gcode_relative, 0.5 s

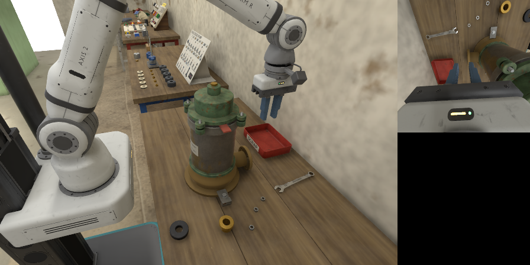R 597 -45 260, 0 0 -100, -100 -6 0, 24. Base. Camera 260 -515 582, 21 79 -58, 96 -26 -2

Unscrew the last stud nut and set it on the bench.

G91 G1 X-64.9 Y79.3 Z55.4 A-0.5 B0.2 C-42.3 S24.0
